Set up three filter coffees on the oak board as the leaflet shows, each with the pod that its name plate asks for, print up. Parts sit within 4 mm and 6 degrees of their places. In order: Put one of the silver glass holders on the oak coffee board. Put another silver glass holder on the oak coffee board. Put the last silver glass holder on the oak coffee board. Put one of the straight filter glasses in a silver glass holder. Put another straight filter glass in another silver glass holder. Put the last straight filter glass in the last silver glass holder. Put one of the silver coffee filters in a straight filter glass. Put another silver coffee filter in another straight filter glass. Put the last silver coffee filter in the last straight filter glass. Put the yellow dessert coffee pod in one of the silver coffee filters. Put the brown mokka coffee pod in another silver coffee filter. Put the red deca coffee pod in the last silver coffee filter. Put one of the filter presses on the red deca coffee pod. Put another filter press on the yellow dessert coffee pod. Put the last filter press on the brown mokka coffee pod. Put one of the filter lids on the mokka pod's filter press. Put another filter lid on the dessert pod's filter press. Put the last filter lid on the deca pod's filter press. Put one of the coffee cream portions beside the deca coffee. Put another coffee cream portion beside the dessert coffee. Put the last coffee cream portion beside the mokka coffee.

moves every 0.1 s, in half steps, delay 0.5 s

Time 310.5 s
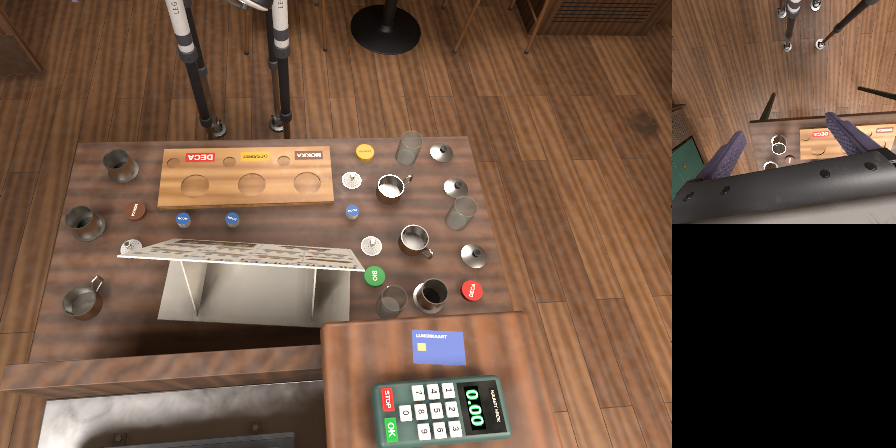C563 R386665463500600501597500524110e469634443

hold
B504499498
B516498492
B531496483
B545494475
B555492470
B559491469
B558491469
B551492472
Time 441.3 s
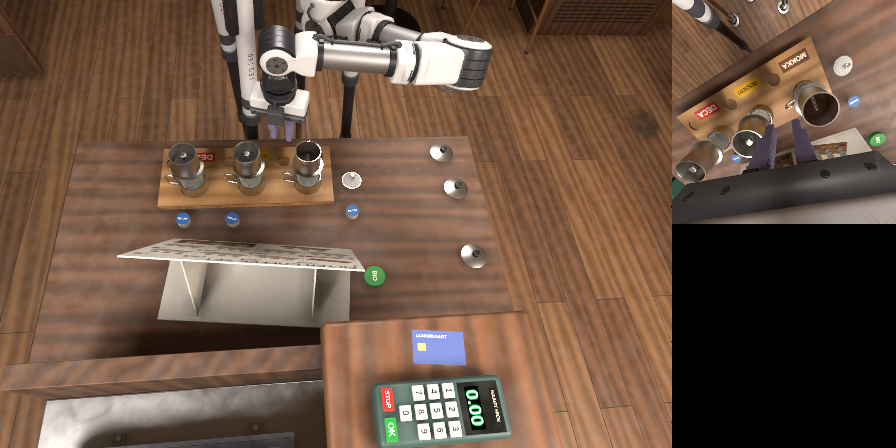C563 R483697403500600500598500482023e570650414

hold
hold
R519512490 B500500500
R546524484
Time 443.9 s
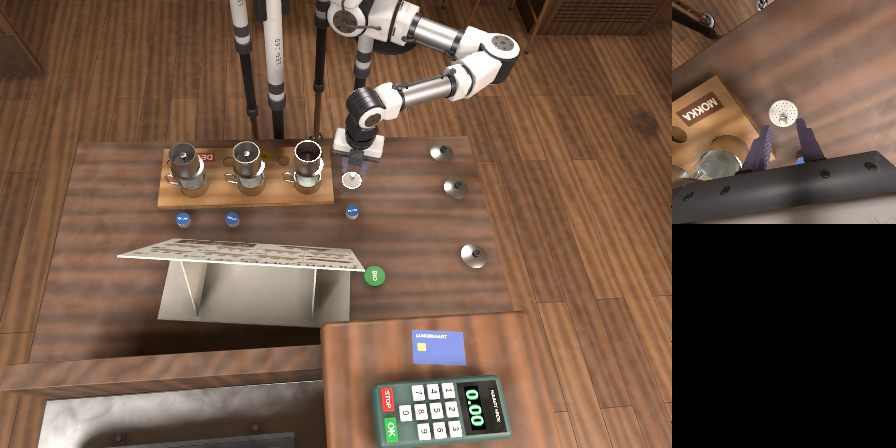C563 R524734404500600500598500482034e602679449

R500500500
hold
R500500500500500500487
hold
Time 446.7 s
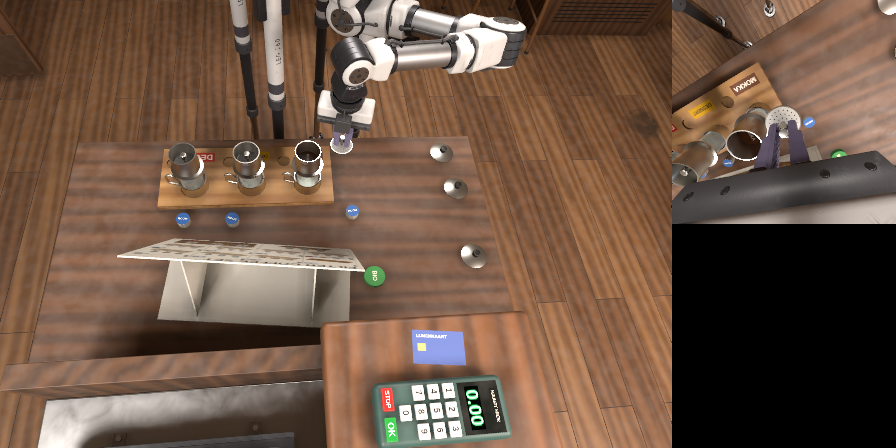C563 R511697401501600500598499482013e592653436

R496526500e502512497
hold
R500500500
hold
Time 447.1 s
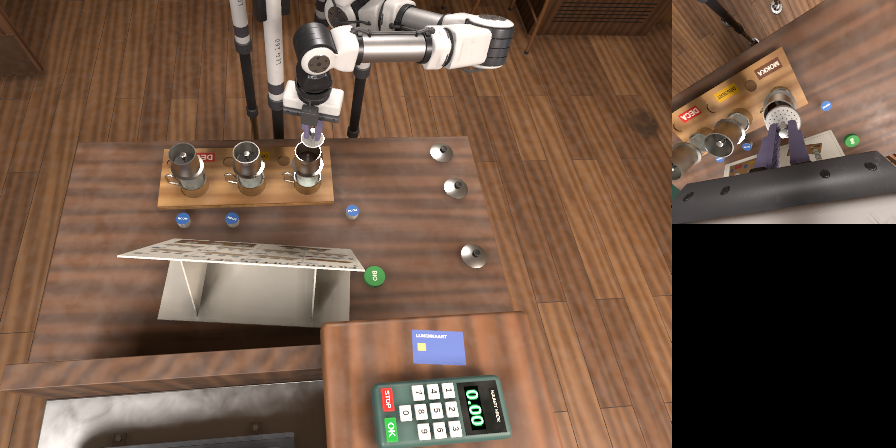C563 R497693398501600500598499482013e582647427

R500502500
R503512499
R503522499
R502532501
R500540500
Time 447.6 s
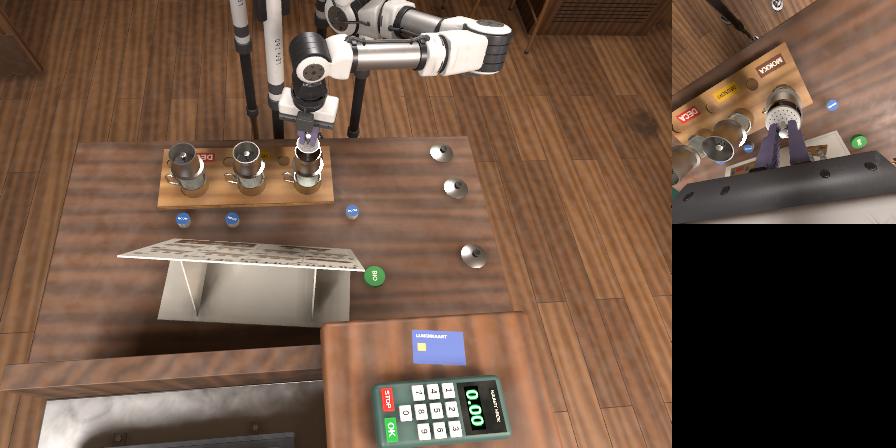C563 R496697398500600500598500482013e581649425

R500542500
R500538500
R500530500
R500520500
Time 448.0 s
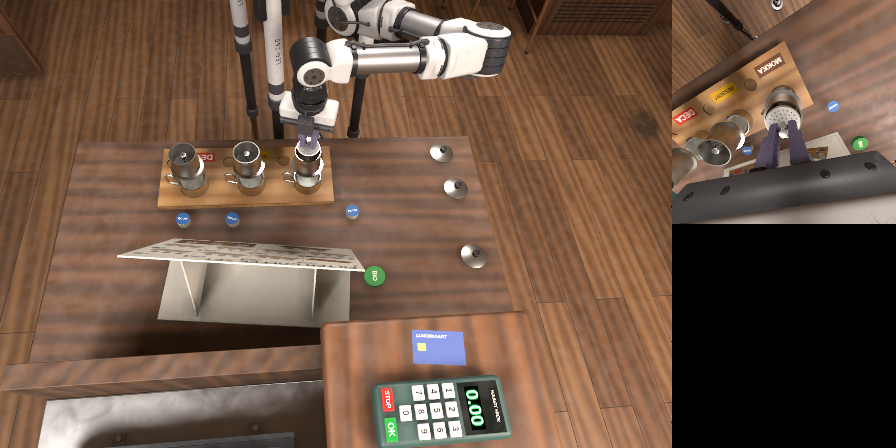C563 R496700398500600500598500482013e582650425

R500510500
hold
hold
hold
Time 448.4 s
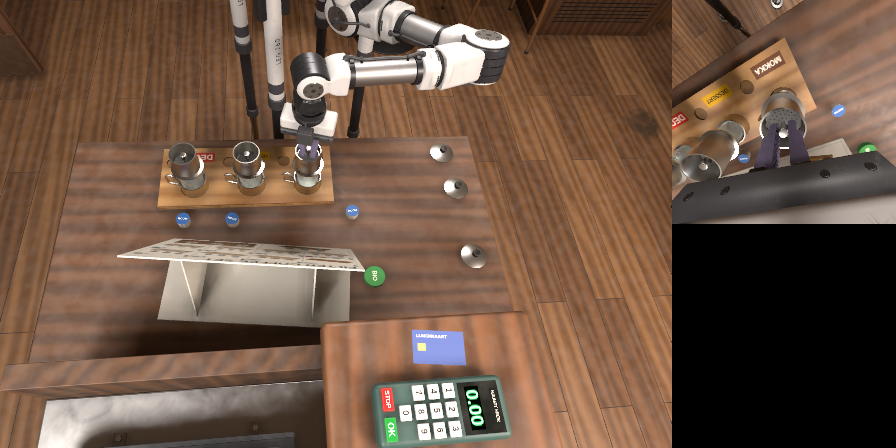C563 R496709398500600500598500481013e583655424

R500500500500498500510
hold
R500500500500500500500
hold
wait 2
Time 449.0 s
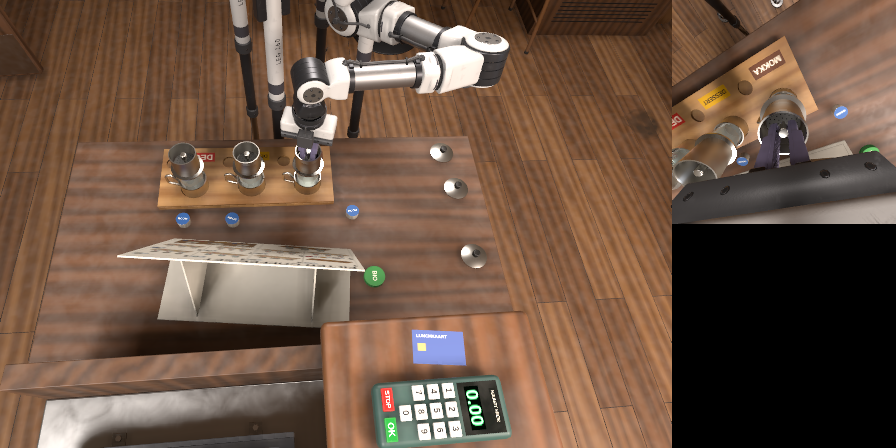C563 R496711398500600500598500482013e583656424

R500486500
R500462500e497478505
R507446499e502470513
R521444500
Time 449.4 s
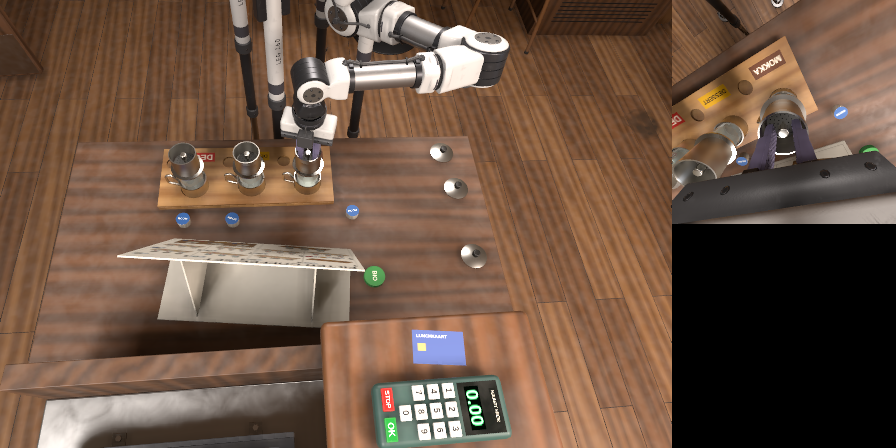C563 R496711398500600500598500482023e583656424

R550462501
R587486501
R615508503e573532587
R627524503e573542599
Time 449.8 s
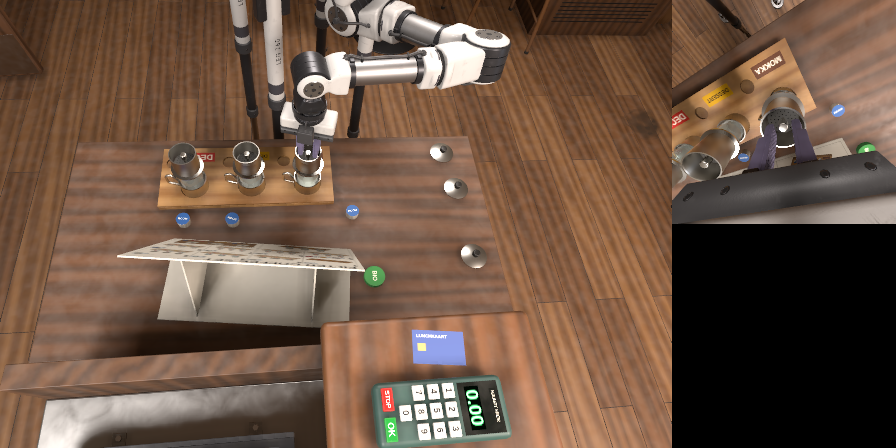C563 R497704398500600500598500482023e583652425

R630532502501500498515e565548601
R630538502e553530608
R630540502e542508613
R631540503e533514608
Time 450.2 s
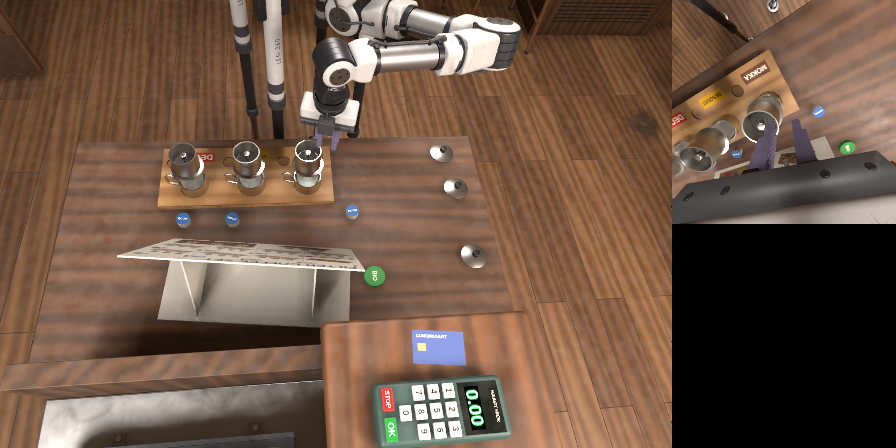C563 R513700398500600500598500482023e593655437

R630540502e524530592
R630540502e519538584
R630540502e512534576
R630542502e508534567
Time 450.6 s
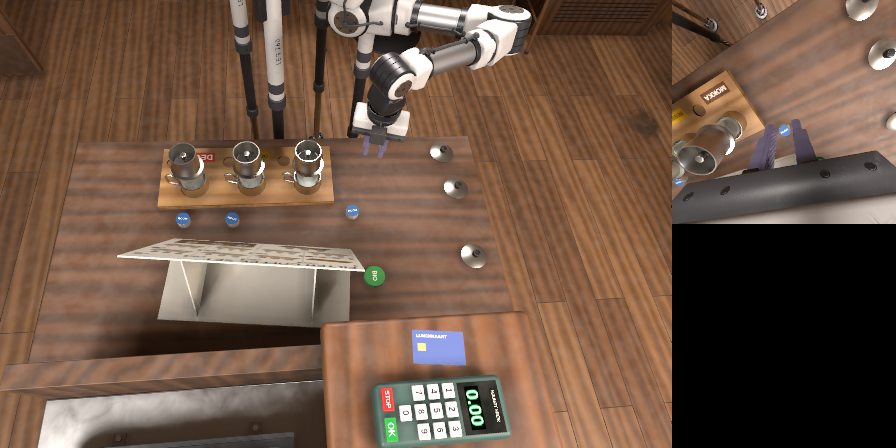C563 R537707399500600500598500482023e603661454

R625544502e504532553
R618548503e501528542
R594548500
R558546499
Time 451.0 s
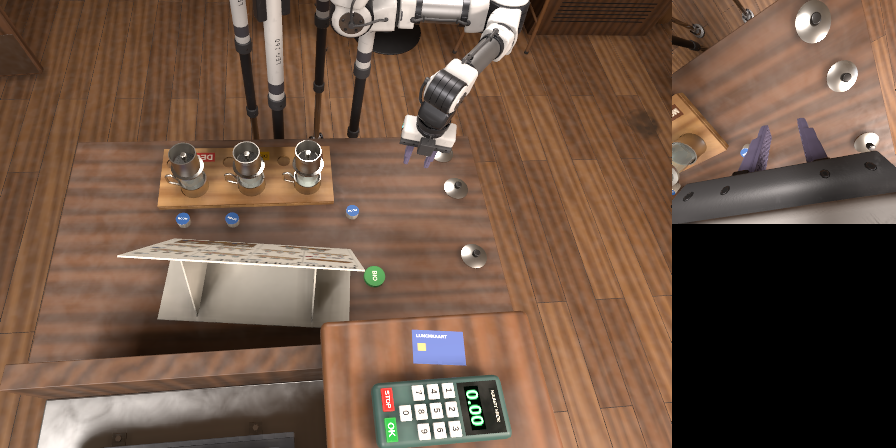C563 R564715399499600500598501482038e609667475

R526534499
R508516498
hold
hold
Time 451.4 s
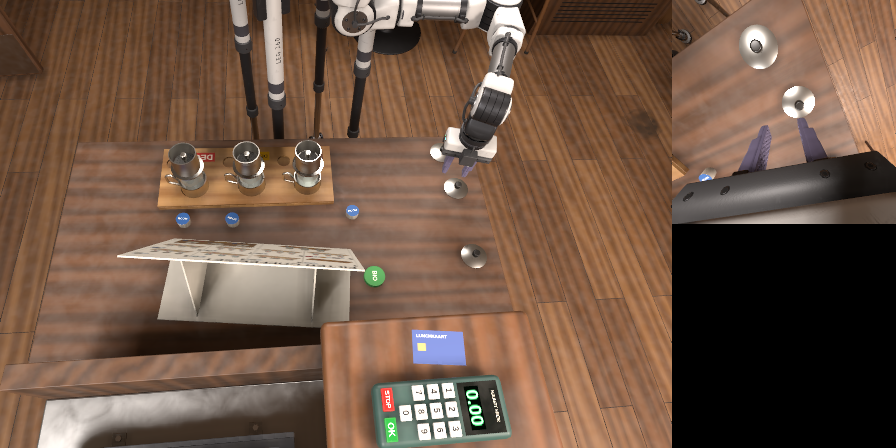C563 R589725400499600500598501482038e610673487

R500500500
R498506499
R497518501
R496530500
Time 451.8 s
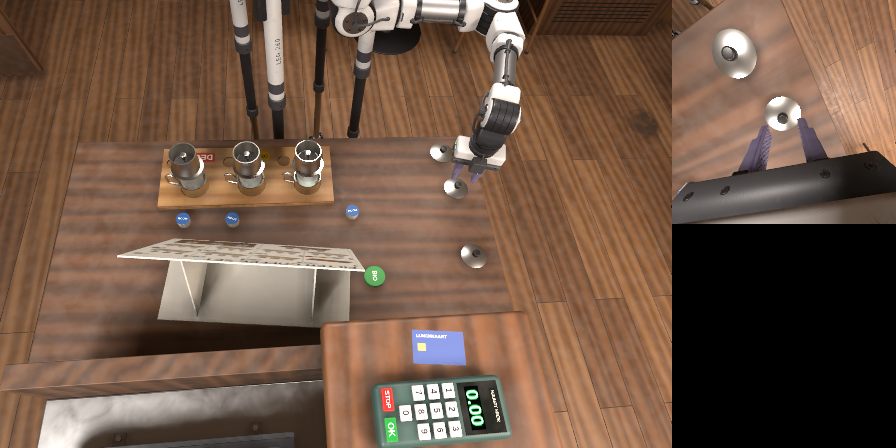C563 R595730400500600500598500482038e610678489

R498540499
R498538499500500500488e499514497
R500530500e499508497
R500518500
hold
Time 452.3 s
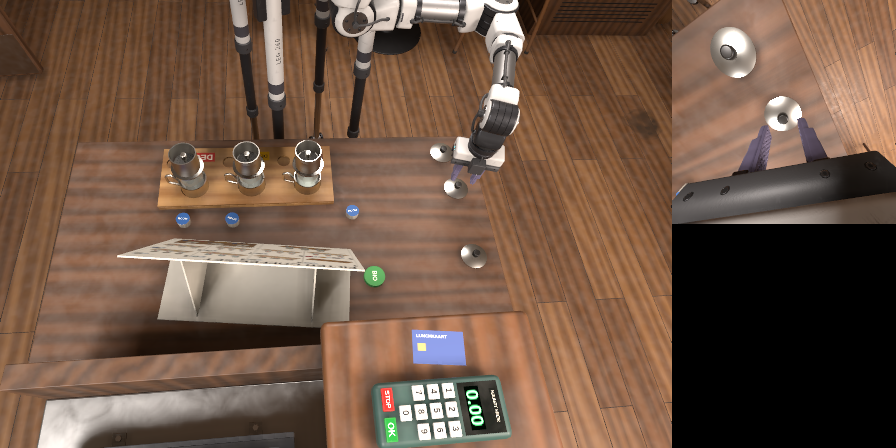C563 R594733400500600500598500482038e610679489

hold
R500500500500500500485
hold
hold
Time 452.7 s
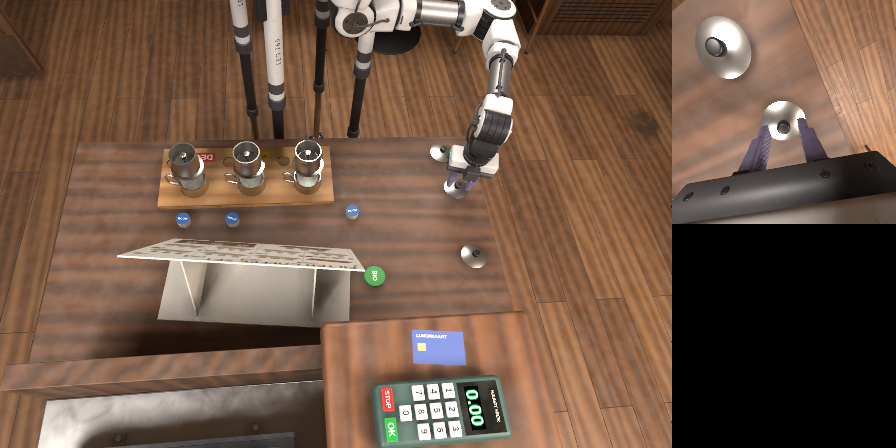C563 R594740400500600500598500482034e610682489

hold
hold
hold
R493480501
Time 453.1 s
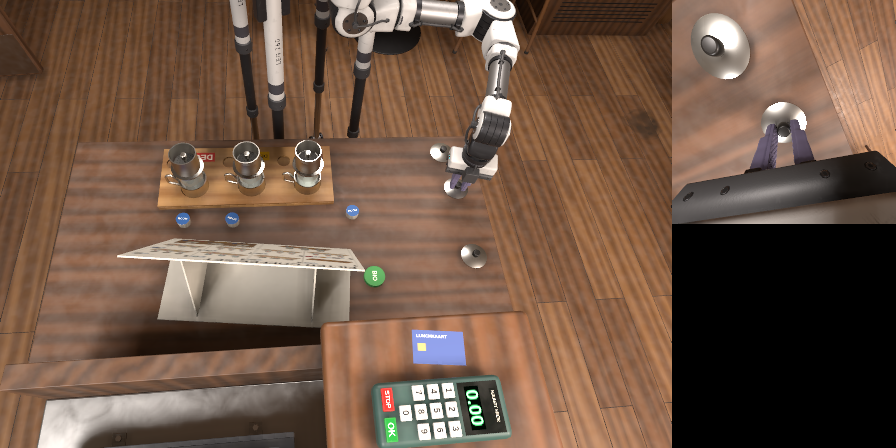C563 R594740400500600500598500482017e610682489

R484460500
R455446498
R426442497e502470476
R400440498
R388440499e500462456
R381442499e496464442
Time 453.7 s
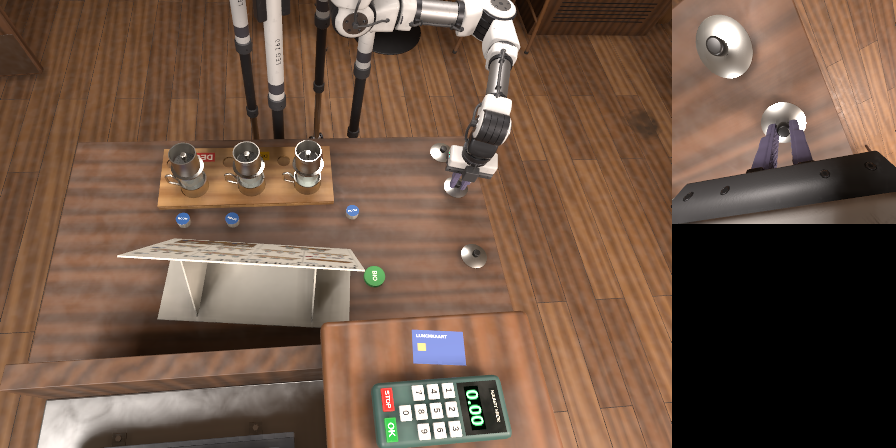C563 R592736400500600500598500482017e610680489

R379440498e492458433
R377442497e486458423
R377442497e482454418
R377444497e474454412
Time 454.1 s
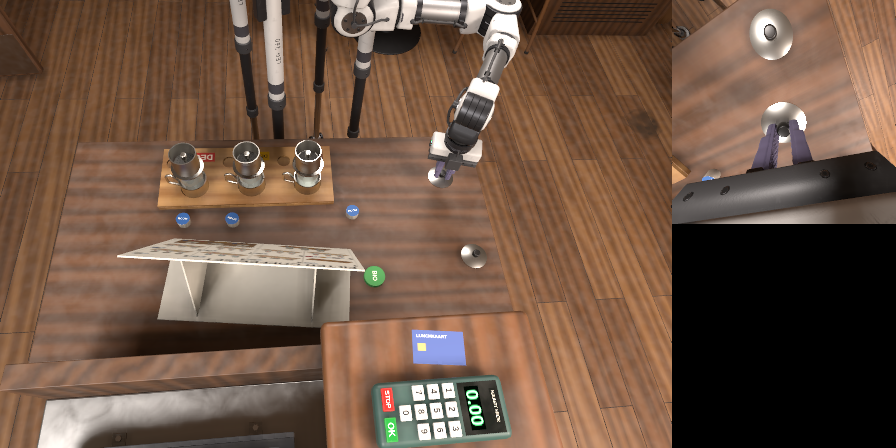C563 R577725399501600500598499482017e610676484

R379442498e464450409
R377442497e455446405
R377442497e447444408
R376446496e436444406
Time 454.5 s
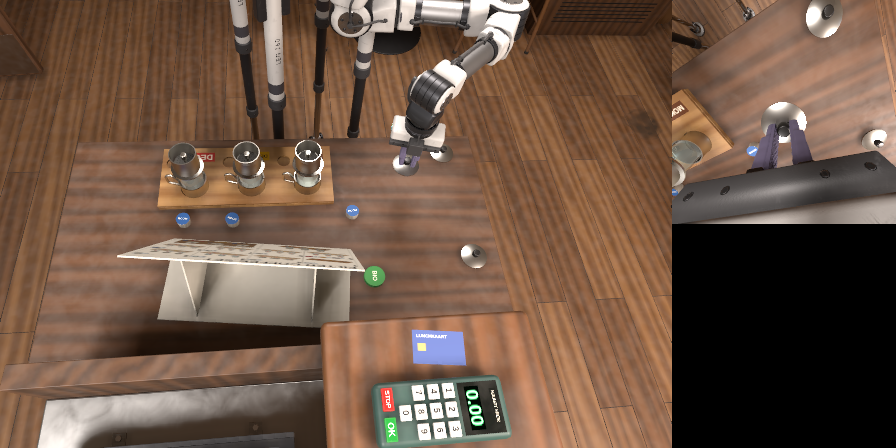C563 R552713399501600500598499482017e608667471

R377454497e430446412
R386468498e429454423
R402488498499500502500
R436514499
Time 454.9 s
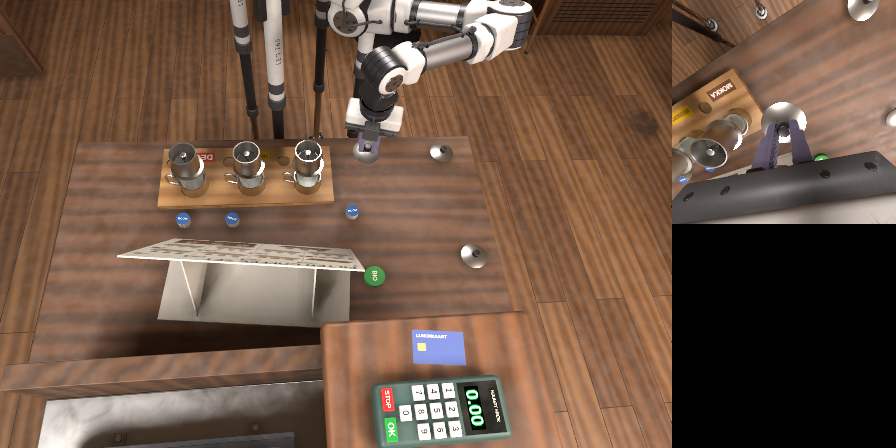C563 R526701399501600500598499482017e601656452

R470530499
R492524498
hold
R500500500
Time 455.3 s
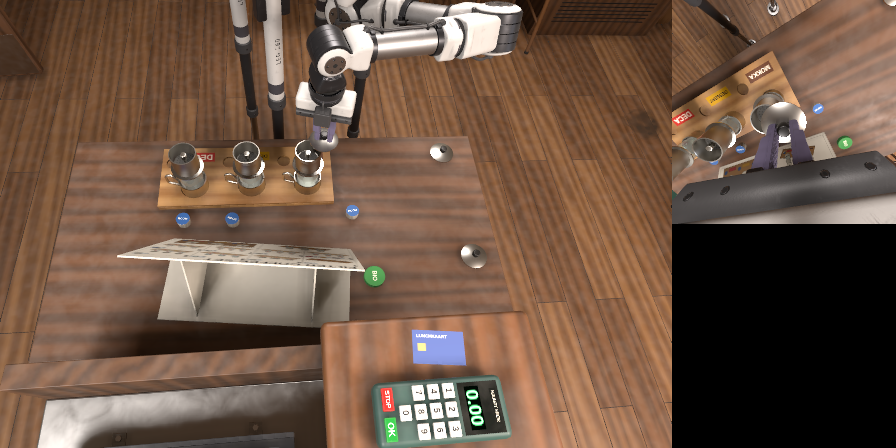C563 R500693398501600500598499482017e583643430

hold
R502504501
R503514499
R503526499
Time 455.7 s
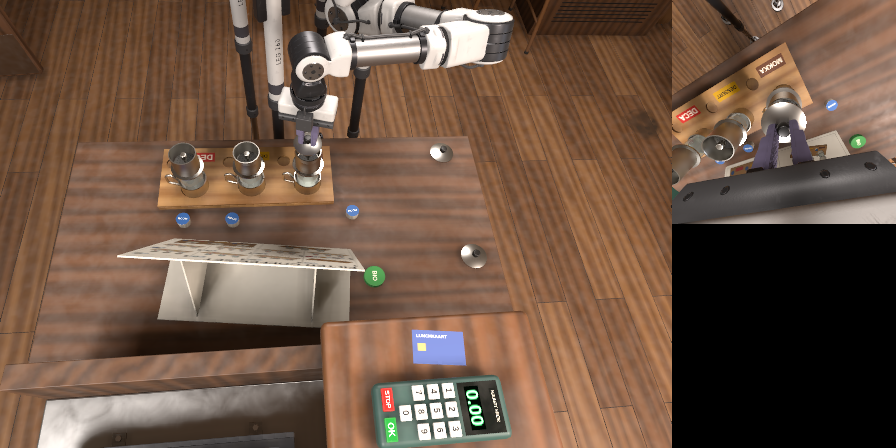C563 R496697398500600500598500482017e581645427

R502528501
R501524503
R502514501
hold
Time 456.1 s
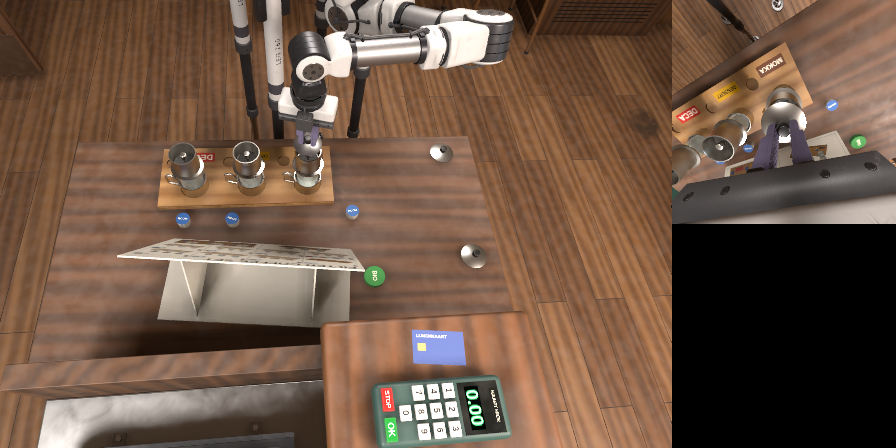C563 R496697398500600500598500482017e581645427

R500500500
hold
R500500500500500500513
hold
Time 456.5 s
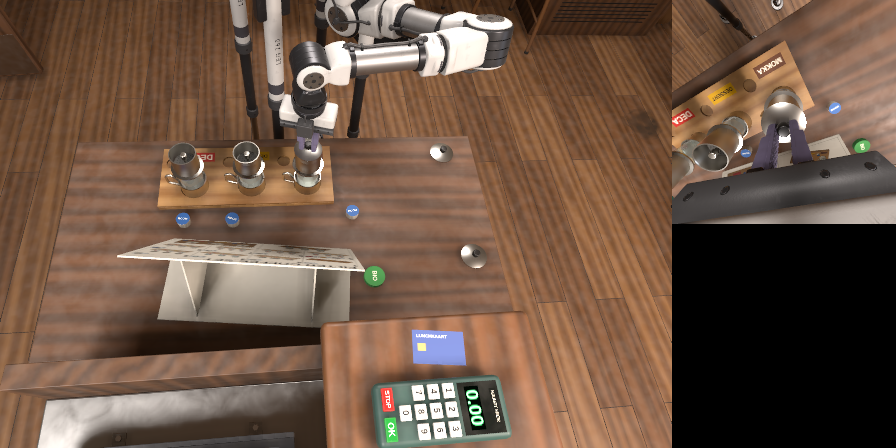C563 R496703398500600500598500482017e582647426

hold
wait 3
R500496500
R500476500
R503458502e500478512
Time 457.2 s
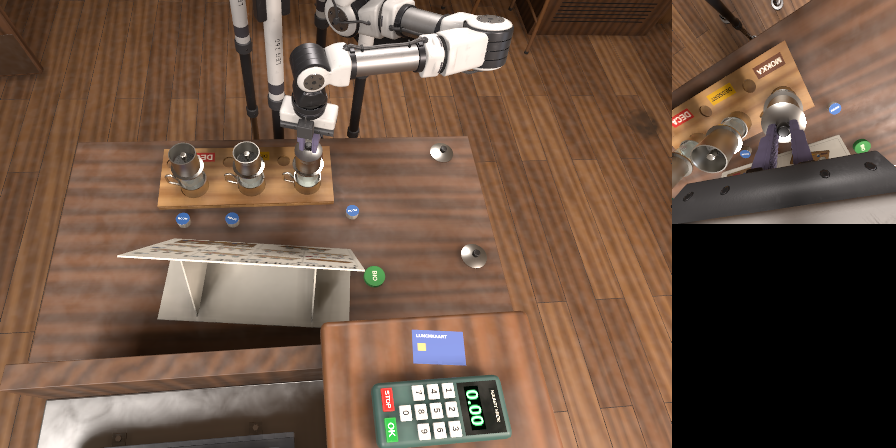C563 R497703398500600500598500482025e582648426

R523458508e515480527
R546470517
R579494526
R603516533
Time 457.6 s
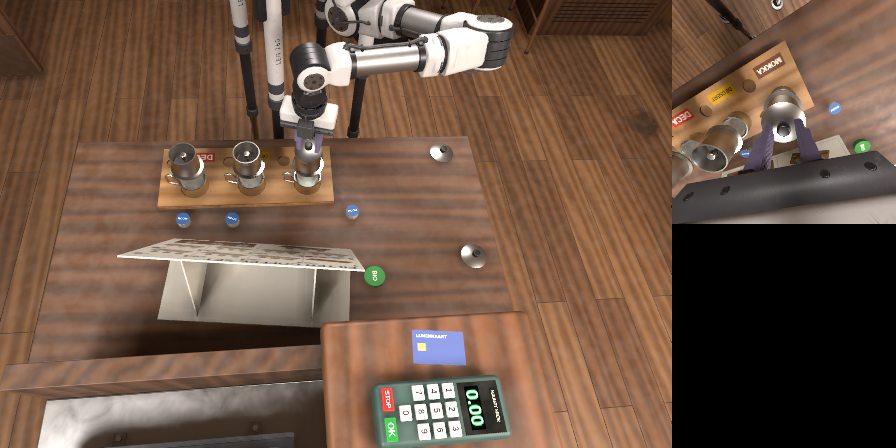C563 R497701398500600500598500482030e582647427

R617530537e580548607
R619536538501500498508e573554615
R619542538e562556622
R618546539e550560627
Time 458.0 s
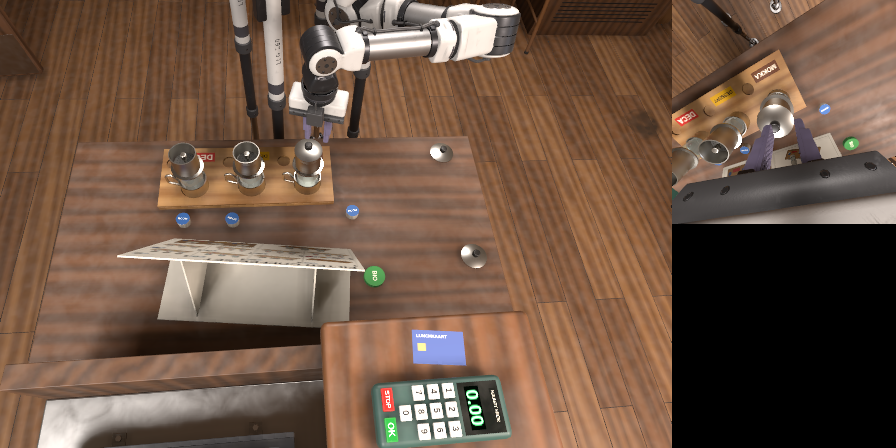C563 R503695400500600500598500482030e585645432

R618546539e535534642
R616544538e521520645
R618544539e508532636
R618546539e499546624
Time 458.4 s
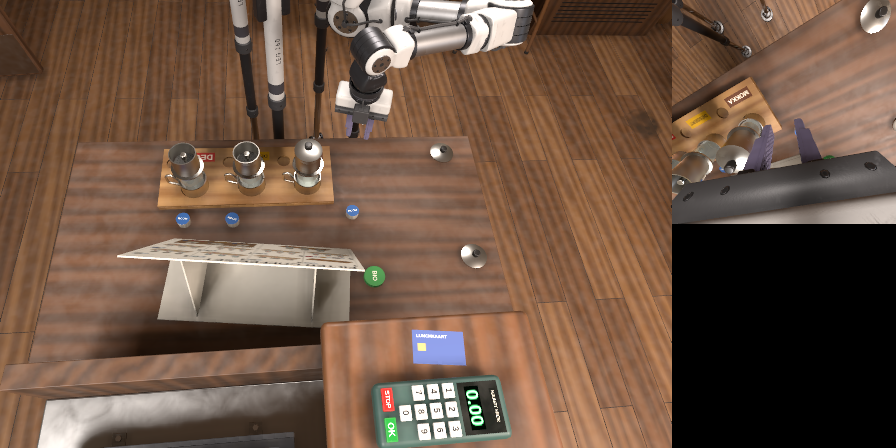C563 R530702409500600500598500482030e604658459

R616546538e491546614
R615546537
R611550535
R600552531
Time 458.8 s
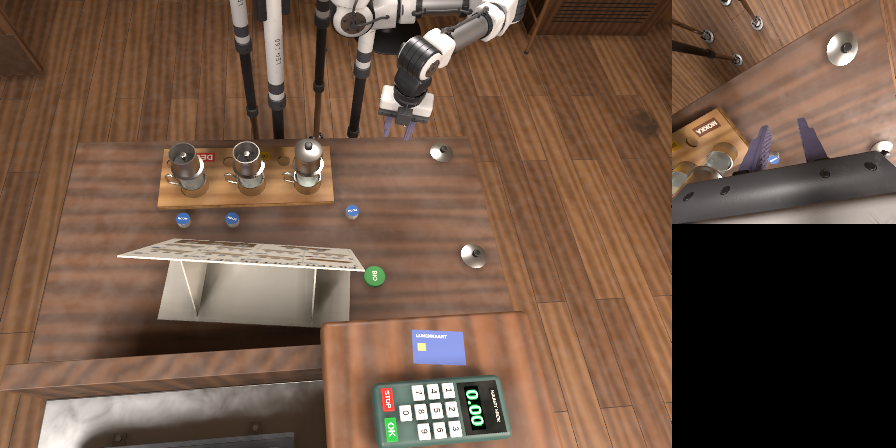C563 R551710416500600499598500482038e609663482

R568548522e484526544
R535542511
R514526503
hold
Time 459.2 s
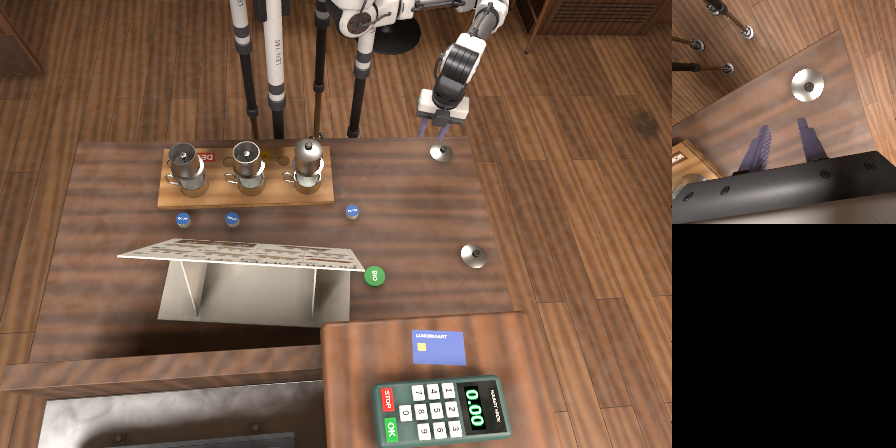C563 R578722425500600499598500482038e606676511

hold
hold
R498512496
R498524496
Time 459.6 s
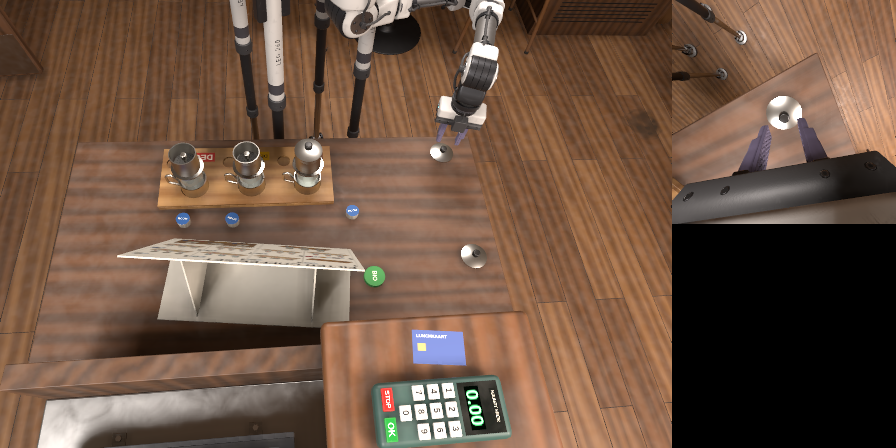C563 R587730429500600499598500482038e604680517

R497536498502500501500
R497540498502500501488
R498534499
R500522500
R500510500
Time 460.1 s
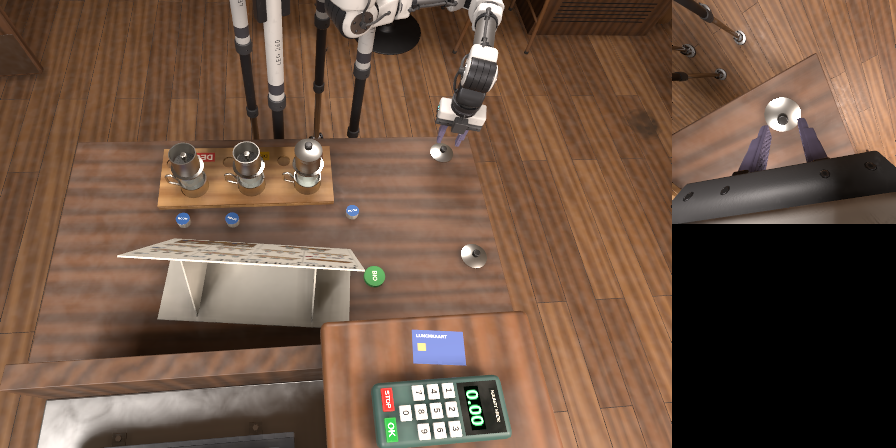C563 R588731428500600499598500482038e604681517

R500504500
hold
R500500500500500500486
hold
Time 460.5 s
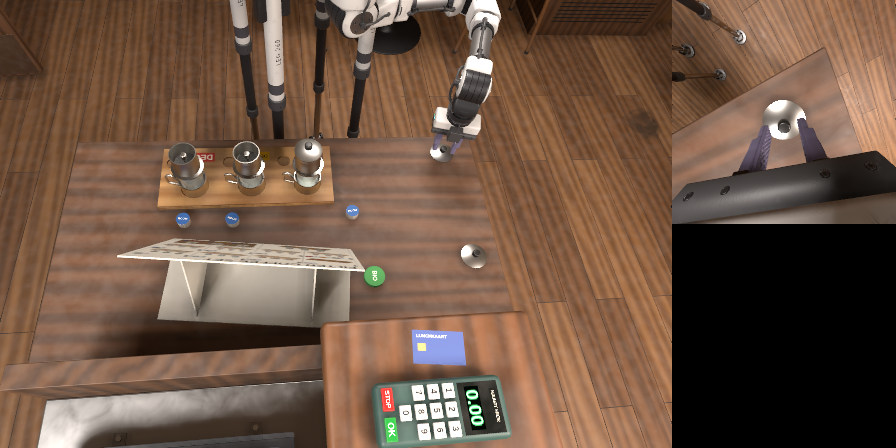C563 R587739428500600500598500482026e604686516

hold
hold
R500500500500500500494
hold
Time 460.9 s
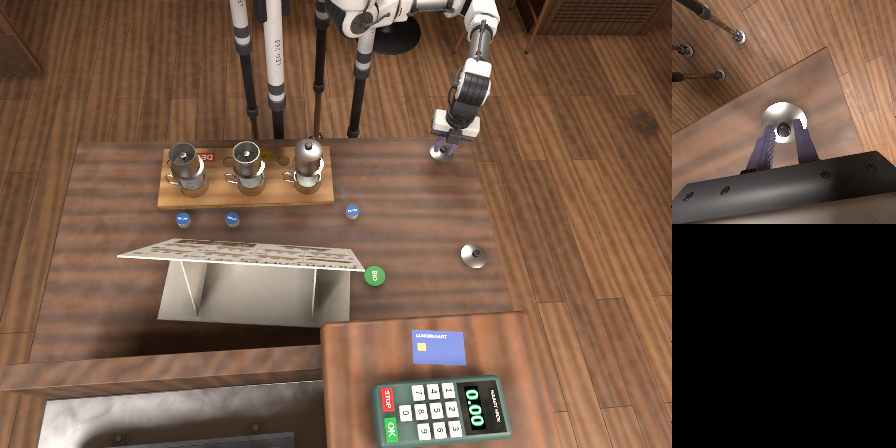C563 R587740428500600500598500482026e604686517

hold
R495480497
R485460494e506474490
R461444483
R436438471
R414436458500500500500
R405434453
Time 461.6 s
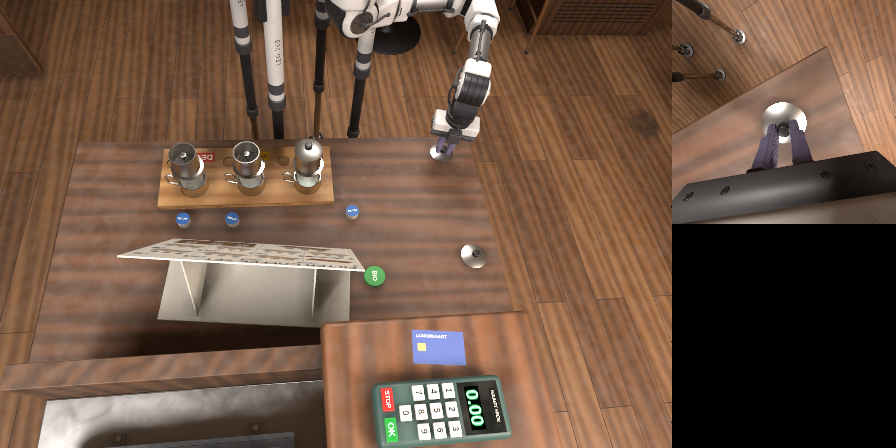C563 R587740428500600500598500482016e604686516

R397434451e517450393
R396434453e509442388
R393436453e497442379
R393438453499500502500e487442380
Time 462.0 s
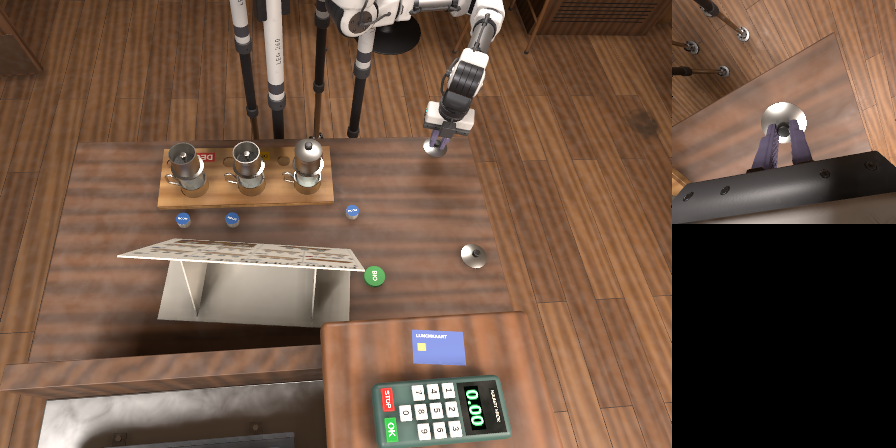C563 R577728423500600500598500482016e606680510

R389442456e475442378
R387444459e466442382
R385446464e453442384
R383448468e443442390
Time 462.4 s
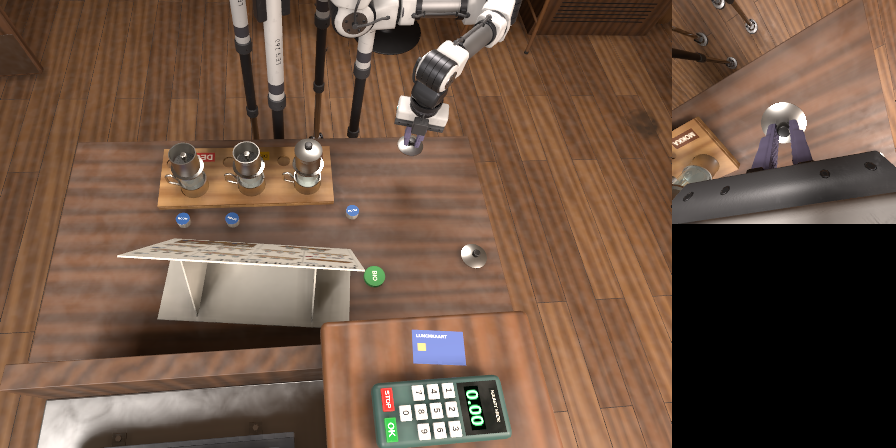C563 R556714413501600500598499482016e610670488

R381452471e435442396
R379456475e428444404
R376460480e419450408
R375464485499500502500e412474404
